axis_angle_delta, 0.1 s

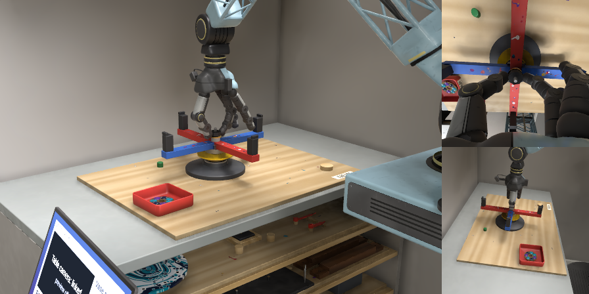R 739 129 133, 0 -1 -100, 4 -100 1, 25, tips 0 -25 175, 30 95 176, 0 23 178, -30 106 172. Camera -523 1038 559, 77 -57 -29, -59 -81 0

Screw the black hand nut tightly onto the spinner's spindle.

position: 0.0 0.0 0.0; rotation: 0.93 0.15 -0.34 0.7; gripper: 2.6; thumb: 0.0 0.0 0.0; index: 0.0 0.0 0.0; middle: 0.0 0.0 0.0; ring: 0.0 -0.1 0.0
